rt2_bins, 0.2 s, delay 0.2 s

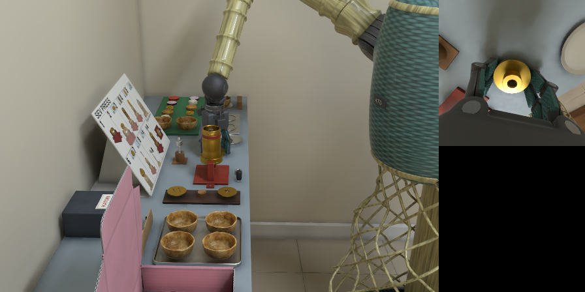R 562 -410 18, 0 0 -100, -97 -23 0, 65. Base. Camera 938 1152 735, -22 -89 -40, -97 24 -1

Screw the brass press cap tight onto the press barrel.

0 128 128 135 128 128 128 120 128 128 128
